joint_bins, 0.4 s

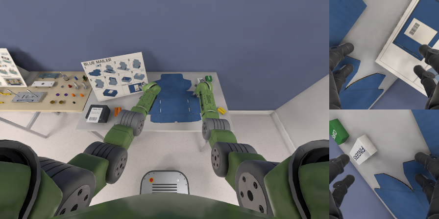R joints 5 30 12 41 5 -49 -135, 767 -280 51, 65 -14 -75, -60 51 -62, 95, tips 18 -58 147, 18 53 147, -18 58 147, -18 -57 147. L joints -14 30 28 17 -22 -56 -84, 746 147 51, 59 31 -75, 45 64 62, 94, tips 18 58 147, 18 -52 147, -18 -58 147, -18 57 147. Torso joints 772. Base. Head 0 58. Camera 104 -1 804, 53 0 -85, 0 -100 0

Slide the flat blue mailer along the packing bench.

131 85 155 165 176 88 91 210 128 128 128 128 131 128 128 128 128 128 128 128 147 59 180 171 197 123 28 211 128 128 128 128 125 127 128 128 128 128 128 128 129 128 128 128 128 128
